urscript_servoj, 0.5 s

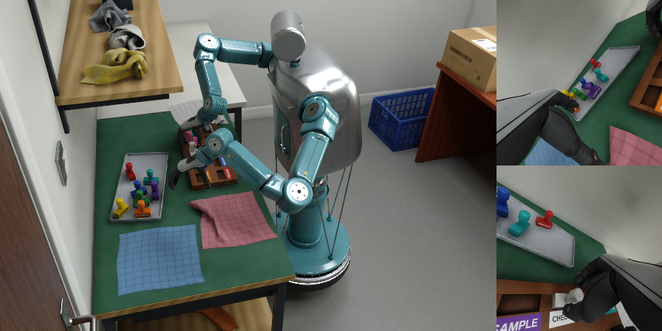R joints 118 5 -112 102 -106 93 -47, 505 -35 872, -1 -3 -100, 81 -59 1, 43, tips 15 18 124, 21 76 126, 4 76 126. L joints 60 52 -31 114 59 -86 22, 548 265 917, 0 0 -100, -94 33 1, 96, tips 15 12 123, 21 -106 124, 4 -106 125. Torso joints 204. Base. Camera 660 1445 1901, -20 -77 -61, -97 25 1
servoj([2.0607, 0.0826, -1.9579, 1.7815, -1.8524, 1.6258, -0.8250]) # right
rq_move(141) # right
set_thumb([0.015, 0.018, 0.124]) # right
set_index([0.021, 0.076, 0.126]) # right
set_middle([0.004, 0.076, 0.126]) # right
servoj([1.0416, 0.9009, -0.5437, 1.9969, 1.0238, -1.4968, 0.3864]) # left
rq_move(0) # left
set_thumb([0.015, 0.012, 0.123]) # left
set_index([0.021, -0.106, 0.124]) # left
set_middle([0.004, -0.106, 0.125]) # left
set_torso([0.204])
set_base([0.000, 0.000, 0.0000])

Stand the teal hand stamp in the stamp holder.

servoj([2.0927, 0.0923, -1.9305, 1.7866, -1.8239, 1.6427, -0.8497]) # right
rq_move(139) # right
set_thumb([0.016, 0.017, 0.124]) # right
set_middle([0.004, -0.107, 0.126]) # left
